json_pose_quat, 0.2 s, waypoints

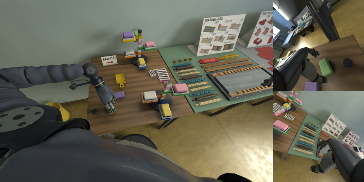R 429 -400 1100, 0 0 -100, 97 25 0, 70, tips 15 4 125, 23 89 126, 6 89 125, -10 40 66, -22 39 59. L 281 254 865, 0 0 -100, 57 82 0, 85, tips 15 3 124, 24 -96 125, 7 -96 126, -10 -40 66, -22 -39 60. Base. Head 18 57. Camera 116 21 1375, 51 17 -84, 31 -95 0
{"right": {"position": [0.429, -0.400, 1.100], "rotation": [0.003, 0.610, 0.792, 0.000], "gripper": 0.070, "thumb": [0.015, 0.004, 0.125], "index": [0.023, 0.089, 0.126], "middle": [0.006, 0.089, 0.125], "ring": [-0.010, 0.040, 0.066], "little": [-0.022, 0.039, 0.059]}, "left": {"position": [0.281, 0.254, 0.865], "rotation": [0.001, 0.297, 0.955, -0.001], "gripper": 0.085, "thumb": [0.015, 0.003, 0.124], "index": [0.024, -0.096, 0.125], "middle": [0.007, -0.096, 0.126], "ring": [-0.010, -0.040, 0.066], "little": [-0.022, -0.039, 0.060]}, "base": [0.000, 0.000, 0.000], "head": [0.314, 1.001]}

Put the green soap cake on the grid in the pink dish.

{"right": {"position": [0.429, -0.401, 1.100], "middle": [0.006, 0.088, 0.125], "ring": [-0.010, 0.041, 0.066], "little": [-0.021, 0.039, 0.060]}, "left": {"position": [0.281, 0.254, 0.852], "middle": [0.007, -0.097, 0.126], "little": [-0.022, -0.040, 0.059]}}
